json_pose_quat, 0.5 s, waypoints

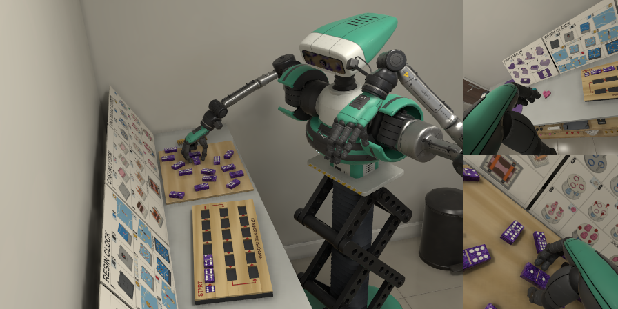R 305 -540 25, 3 1 -100, 93 -36 3, 36, tips 15 21 124, 24 72 126, 6 72 126, -10 40 66, -22 39 59. L 340 332 419, 3 -1 -100, -100 -1 -3, 96, tips 15 12 123, 21 -106 124, 4 -106 125, -13 -107 122, -28 -104 102. Base. Camera 1133 1118 992, -46 -76 -46, -84 54 -7
{"right": {"position": [0.305, -0.540, 0.025], "rotation": [0.005, 0.824, 0.566, 0.015], "gripper": 0.036, "thumb": [0.015, 0.021, 0.124], "index": [0.024, 0.072, 0.126], "middle": [0.006, 0.072, 0.126], "ring": [-0.010, 0.040, 0.066], "little": [-0.022, 0.039, 0.059]}, "left": {"position": [0.340, 0.332, 0.419], "rotation": [0.009, -0.711, 0.704, -0.013], "gripper": 0.096, "thumb": [0.015, 0.012, 0.123], "index": [0.021, -0.106, 0.124], "middle": [0.004, -0.106, 0.125], "ring": [-0.013, -0.107, 0.122], "little": [-0.028, -0.104, 0.102]}, "base": [0.000, 0.000, 0.000]}

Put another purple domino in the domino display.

{"right": {"position": [0.306, -0.539, 0.026], "rotation": [0.005, 0.822, 0.570, 0.015], "gripper": 0.008, "thumb": [0.016, 0.038, 0.122], "index": [0.023, 0.061, 0.124], "middle": [0.006, 0.061, 0.124], "ring": [-0.010, 0.041, 0.066], "little": [-0.021, 0.039, 0.058]}, "left": {"position": [0.341, 0.332, 0.419]}}
